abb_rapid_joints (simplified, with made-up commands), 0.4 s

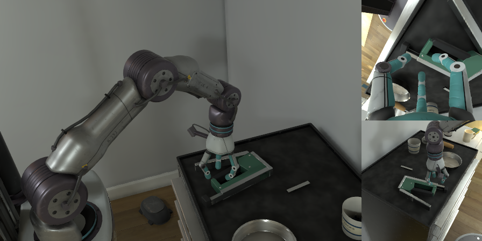R joints -22 53 80 55 11, 440 153 79, -14 -6 -99, 97 19 -14, 45, tips 0 -29 123, 25 14 123, -25 15 123. Torso joints 795. Camera 214 -641 837, 15 81 -57, 96 -25 -11
MoveAbsJ [-21.8,53.3,80.4,54.7,10.7], v10, fine, tool0;
g_MoveTo 44.6;
Set_thumb [0.0,-29.5,123.5];
Set_index [24.7,14.3,123.5];
Set_middle [-25.2,14.5,123.3];
Set_torso [795.2];

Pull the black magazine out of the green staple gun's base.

MoveAbsJ [-23.5,54.3,76.8,54.1,-21.9], v80, fine, tool0;
g_MoveTo 45.0;
Set_thumb [0.0,-29.3,123.4];
Set_index [25.6,15.0,123.3];
Set_middle [-25.2,14.7,123.2];
